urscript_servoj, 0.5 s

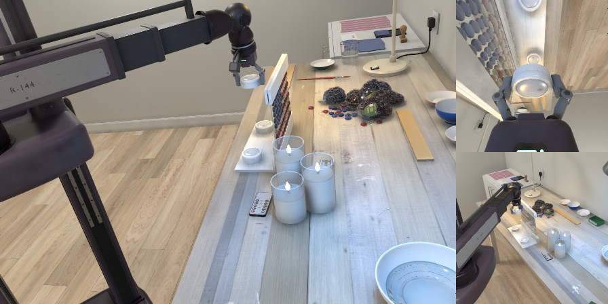R joints -88 84 111 6 -83 137, 59 699 212, -10 12 -99, -77 -64 0, 59. Torso joints 665. Camera 968 100 600, -77 41 -48, 54 82 -17
servoj([-1.5281, 0.084, 0.111, 0.1081, -1.4504, 2.3976])
rq_move(39)
set_torso([0.665])

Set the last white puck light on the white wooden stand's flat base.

servoj([-1.5273, 0.083, 0.111, 0.1127, -1.4451, 2.3963])
rq_move(73)
set_torso([0.607])
